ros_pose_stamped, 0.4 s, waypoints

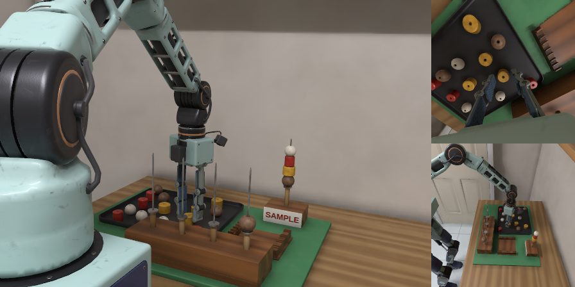R 612 109 873, -1 0 -100, -36 -93 0, 44. Base. Camera -258 -327 1256, 90 39 -22, 40 -92 3
pose: {position: {x: 0.6124, y: 0.1091, z: 0.8732}, orientation: {x: 0.983, y: -0.183, z: -0.005, w: 0.001}}
gripper: {position: 0.0442}
base: {forward: 0.0000, left: 0.0000, turn_left: 0.000}

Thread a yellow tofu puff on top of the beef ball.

pose: {position: {x: 0.6120, y: 0.1091, z: 0.8602}, orientation: {x: 0.983, y: -0.183, z: -0.004, w: 0.000}}
base: {forward: -0.0001, left: -0.0002, turn_left: 0.000}
